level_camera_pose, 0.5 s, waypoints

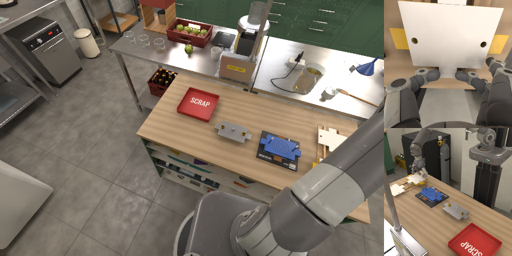R 685 826 221, -3 100 -8, 92 -1 -39, 31, tips 0 -29 159, 30 95 176, 0 26 161, -30 94 176. Base. Camera 1729, 0 83 55, 100 0 0
R671706305497600492592499461031t500500500i500500500m500500500r500500500 B500500500

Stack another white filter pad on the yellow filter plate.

R671707305497600492592499461043t500493500i500505498m500507500r500506497
